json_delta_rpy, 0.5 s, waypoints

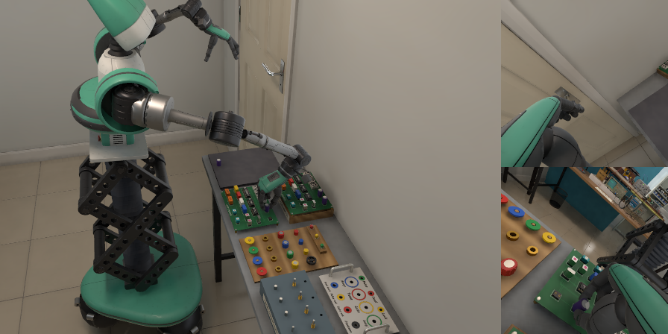R 450 -286 26, -8 -2 -100, -99 -6 8, 3, tips 15 33 123, 16 59 125, 7 44 64, -10 43 57, -22 42 52. L 398 202 390, 0 0 -100, -100 0 0, 96, tips 15 12 123, 21 -106 124, 4 -106 125, -13 -107 122, -28 -104 102. Base. Camera 30 -1479 1119, 23 77 -59, 96 -27 2

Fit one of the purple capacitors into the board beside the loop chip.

{"right": {"position": {"x": -1.1, "y": -0.6, "z": -14.4}, "rotation": {"roll": 0.1, "pitch": 0.2, "yaw": 0.0}, "grip": 0.00, "thumb": {"thumb_x": 4.6, "thumb_y": 31.9, "thumb_z": -14.6}, "index": {"index_x": 6.0, "index_y": -33.8, "index_z": -17.8}, "middle": {"middle_x": 0.0, "middle_y": 1.0, "middle_z": -1.0}, "ring": {"ring_x": 0.7, "ring_y": -0.5, "ring_z": -0.8}, "little": {"little_x": 0.0, "little_y": 0.0, "little_z": -1.0}}, "left": {"position": {"x": 1.2, "y": -1.0, "z": -0.3}, "rotation": {"roll": 0.1, "pitch": 0.1, "yaw": 0.0}}, "base": {"forward": 0.0, "left": 0.3, "turn_left": 0.0}}
